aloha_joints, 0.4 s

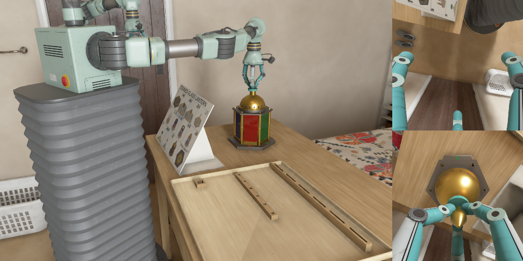R joints 89 31 -76 47 -142 123 4, 648 -330 1057, 0 0 -100, -87 50 0, 11, tips 0 -13 145, 12 8 145, -12 7 144. L joints 118 43 -91 114 -106 121 -136, 410 189 1204, 0 0 -100, -98 -22 0, 142, tips 0 82 147, 71 -41 147, -71 -41 147. Torso joints 435. Base. Camera -514 -1110 1371, 67 66 -35, 69 -72 -4
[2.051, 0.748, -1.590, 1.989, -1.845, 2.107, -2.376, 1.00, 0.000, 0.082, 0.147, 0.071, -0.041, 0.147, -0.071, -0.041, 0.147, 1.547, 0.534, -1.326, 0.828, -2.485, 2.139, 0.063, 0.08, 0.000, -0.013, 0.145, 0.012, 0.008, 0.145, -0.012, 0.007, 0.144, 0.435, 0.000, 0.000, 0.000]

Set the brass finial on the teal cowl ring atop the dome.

[2.051, 0.748, -1.590, 1.989, -1.845, 2.107, -2.376, 1.00, 0.000, 0.082, 0.147, 0.071, -0.041, 0.147, -0.071, -0.041, 0.147, 1.554, 0.532, -1.330, 0.825, -2.484, 2.146, 0.058, 0.00, 0.000, 0.003, 0.136, -0.011, -0.006, 0.129, 0.010, -0.005, 0.130, 0.435, 0.000, 0.000, 0.000]
